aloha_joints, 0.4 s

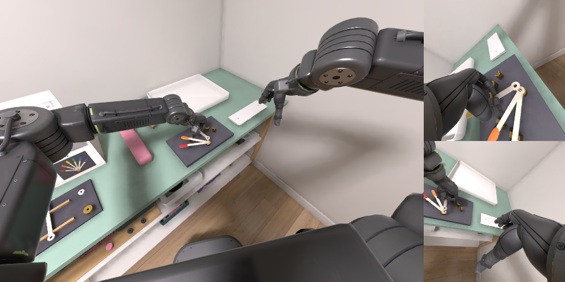R joints 144 70 -121 135 83 -76 64, 421 -240 1074, 0 0 -100, 100 0 0, 81, tips 13 -10 103, 18 89 104, 3 90 105, -11 90 102, -24 88 86. L joints 91 21 -103 92 70 -45 35, 548 -43 887, -1 0 -100, -69 72 1, 1, tips 14 -29 91, 16 -47 92, 5 -38 53, -8 -36 47, -18 -35 42. Torso joints 669. Base. Camera 129 -16 1334, 62 -12 -77, -18 -98 0
[1.594, 0.369, -1.799, 1.607, 1.225, -0.786, 0.611, 0.01, 0.014, -0.029, 0.091, 0.016, -0.047, 0.092, 0.005, -0.038, 0.053, -0.008, -0.036, 0.047, -0.018, -0.035, 0.042, 2.517, 1.229, -2.111, 2.360, 1.456, -1.320, 1.119, 1.00, 0.013, -0.010, 0.103, 0.018, 0.089, 0.104, 0.003, 0.090, 0.105, -0.011, 0.090, 0.102, -0.024, 0.088, 0.086, 0.669, 0.000, 0.000, 0.000]

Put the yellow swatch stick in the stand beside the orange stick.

[1.588, 0.367, -1.802, 1.602, 1.211, -0.780, 0.616, 0.00, 0.016, -0.034, 0.088, 0.017, -0.042, 0.089, 0.005, -0.038, 0.052, -0.008, -0.035, 0.047, -0.018, -0.035, 0.042, 2.516, 1.230, -2.112, 2.360, 1.456, -1.319, 1.118, 1.00, 0.013, -0.010, 0.103, 0.018, 0.089, 0.104, 0.003, 0.090, 0.105, -0.011, 0.090, 0.102, -0.024, 0.088, 0.086, 0.669, 0.000, 0.000, 0.000]
